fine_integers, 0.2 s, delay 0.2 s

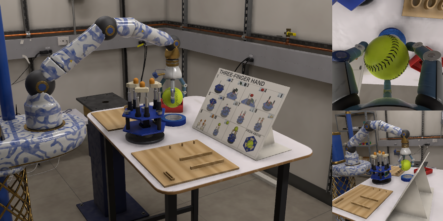R 648 22 133, 0 0 -100, 45 89 0, 91, tips 0 -56 147, 46 26 147, -45 25 147. Base. Camera -172 -1566 650, 42 85 -31, 89 -45 -1
64753,2187,13326,7279,30544,-42,9135,0,-5645,14692,4621,2590,14658,-4509,2509,14654,0,0,0

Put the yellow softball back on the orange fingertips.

62099,-885,22496,7562,30607,-48,7670,0,-4507,14681,2865,1722,14458,-2836,1565,14452,-1,-4,-2
